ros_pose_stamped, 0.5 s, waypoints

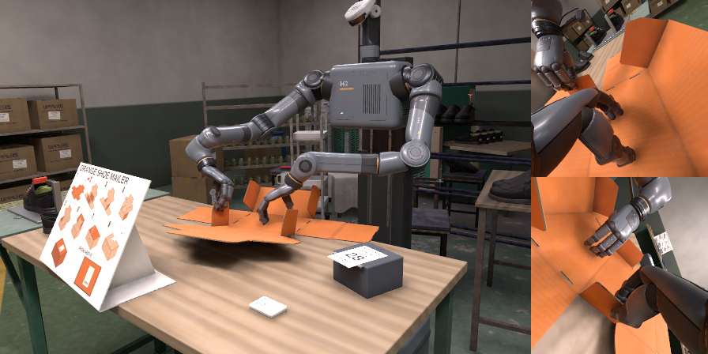R 659 -229 861, 37 12 -92, -25 97 3, 1, tips 17 35 124, 24 52 124, 6 52 125, -13 51 121. L 503 -115 798, 0 -1 -100, -52 86 -1, 62, tips 16 -5 123, 27 -83 125, 6 -85 124, -16 -86 121. Base. Camera 1584 755 1239, -75 -63 -21, -64 77 -4
right_pose: {position: {x: 0.6592, y: -0.2294, z: 0.8609}, orientation: {x: -0.118, y: 0.973, z: 0.040, w: 0.195}}
right_gripper: {position: 0.0005}
right_thumb: {thumb_x: 0.0167, thumb_y: 0.0348, thumb_z: 0.1238}
right_index: {index_x: 0.0239, index_y: 0.0521, index_z: 0.1244}
right_middle: {middle_x: 0.0056, middle_y: 0.0516, middle_z: 0.1249}
right_ring: {ring_x: -0.0129, ring_y: 0.0509, ring_z: 0.1210}
left_pose: {position: {x: 0.5026, y: -0.1152, z: 0.7983}, orientation: {x: 0.269, y: -0.963, z: 0.006, w: 0.004}}
left_gripper: {position: 0.0624}
left_thumb: {thumb_x: 0.0160, thumb_y: -0.0052, thumb_z: 0.1230}
left_index: {index_x: 0.0269, index_y: -0.0830, index_z: 0.1246}
left_middle: {middle_x: 0.0056, middle_y: -0.0852, middle_z: 0.1239}
left_ring: {ring_x: -0.0161, ring_y: -0.0860, ring_z: 0.1212}
base: {forward: 0.0000, left: 0.0000, turn_left: 0.000}

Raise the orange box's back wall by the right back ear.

right_pose: {position: {x: 0.6599, y: -0.2298, z: 0.8601}, orientation: {x: -0.115, y: 0.974, z: 0.036, w: 0.194}}
right_gripper: {position: 0.0000}
right_thumb: {thumb_x: 0.0197, thumb_y: 0.0628, thumb_z: 0.1118}
right_index: {index_x: 0.0229, index_y: 0.0421, index_z: 0.1184}
right_middle: {middle_x: 0.0056, middle_y: 0.0436, middle_z: 0.1206}
right_ring: {ring_x: -0.0129, ring_y: 0.0460, ring_z: 0.1193}
left_pose: {position: {x: 0.5020, y: -0.1128, z: 0.7850}, orientation: {x: 0.270, y: -0.963, z: 0.004, w: 0.006}}
left_gripper: {position: 0.0601}
left_thumb: {thumb_x: 0.0170, thumb_y: -0.0091, thumb_z: 0.1241}
left_index: {index_x: 0.0269, index_y: -0.0850, index_z: 0.1252}
left_middle: {middle_x: 0.0056, middle_y: -0.0854, middle_z: 0.1242}
left_ring: {ring_x: -0.0159, ring_y: -0.0860, ring_z: 0.1212}
